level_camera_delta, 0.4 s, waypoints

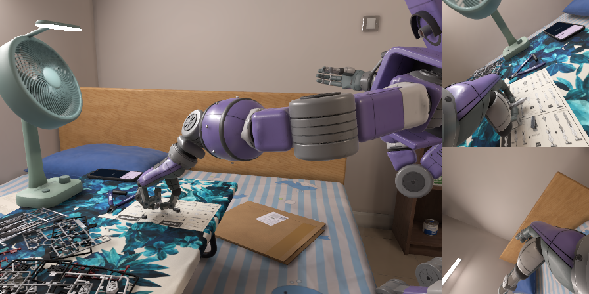R 340 25 1189, -97 -16 17, 15 12 98, 96, tips 15 -12 123, 21 106 124, 4 106 125, -13 107 122. L -141 334 742, 0 100 0, 100 0 -2, 0, tips 18 -36 106, 18 -59 107, 7 -44 64, -10 -42 58. Camera 563, 0 24 97, 100 -1 0

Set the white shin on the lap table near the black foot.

R500500500 L500491500500500500500t500497499i500503499m500500500r500500500
